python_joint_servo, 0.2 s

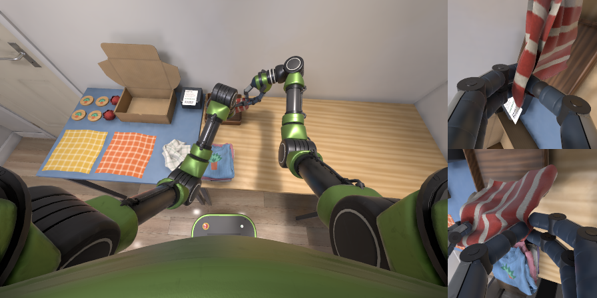R joints 5 38 70 66 -99 108, 685 -116 203, 0 42 -91, -9 -90 -42, 0, tips 0 -1 145, 12 16 143, -12 10 148. L joints -27 23 97 -1 -103 33, 672 -13 200, 82 0 -58, -57 -18 -80, 0, tips 0 7 145, 12 -5 147, -12 -5 147. Torso joints 643. Base. Head 0 63. Camera 101 2 828, 45 0 -89, 0 -100 0
right.servo_j([0.092, 0.655, 1.224, 1.158, -1.726, 1.876])
right.gripper.move(0.000)
right.move_thumb(0.000, -0.001, 0.145)
right.move_index(0.012, 0.016, 0.143)
right.move_middle(-0.012, 0.010, 0.148)
left.servo_j([-0.464, 0.398, 1.685, -0.016, -1.792, 0.579])
left.gripper.move(0.000)
left.move_thumb(0.000, 0.007, 0.145)
left.move_index(0.012, -0.005, 0.147)
left.move_middle(-0.012, -0.005, 0.147)
torso.move(0.643)
base.move(0.000, 0.000, 0.000)
head.move(0.001, 1.099)

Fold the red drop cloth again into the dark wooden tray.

right.servo_j([0.095, 0.650, 1.235, 1.157, -1.731, 1.880])
right.move_thumb(0.000, 0.026, 0.125)
right.move_index(0.012, 0.006, 0.140)
right.move_middle(-0.012, -0.020, 0.133)
left.servo_j([-0.468, 0.395, 1.692, -0.020, -1.794, 0.582])
left.move_thumb(0.000, -0.023, 0.126)
left.move_index(0.012, 0.018, 0.133)
left.move_middle(-0.012, 0.018, 0.133)
base.move(0.010, 0.012, 0.000)
